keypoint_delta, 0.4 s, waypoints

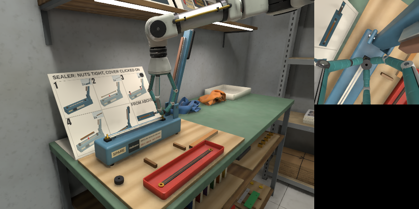R 20 225 696, 7 99 8, 72 0 -69, 18, tips 0 -15 199, 13 8 199, -14 8 199. Camera 342, 0 28 96, 100 0 0

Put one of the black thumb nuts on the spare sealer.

R500505500510499489489499510t500510497i489493496m510492496
